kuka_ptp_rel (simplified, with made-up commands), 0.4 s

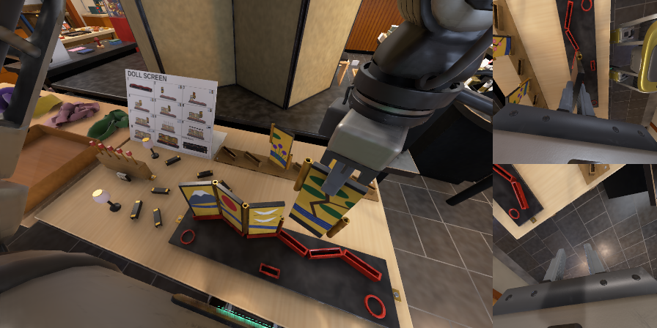R joints 135 78 -126 100 -80 96 -50, 389 -431 262, 0 0 -100, 94 -35 0, 36. L joints 129 3 -100 104 -53 76 -22, 289 -63 306, 0 0 -100, -91 41 0, 9. Torso joints 395. Base. Head 16 48. Camera 116 22 506, 64 18 -74, 28 -96 0

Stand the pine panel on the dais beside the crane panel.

R: PTP_REL {A1 0.03, A2 0.00, A3 0.02, A4 0.03, A5 0.01, A6 0.05, A7 0.03}
L: PTP_REL {A1 -1.38, A2 -0.67, A3 -1.79, A4 2.17, A5 -2.15, A6 -3.01, A7 1.70}
L: GRIP(0.3)
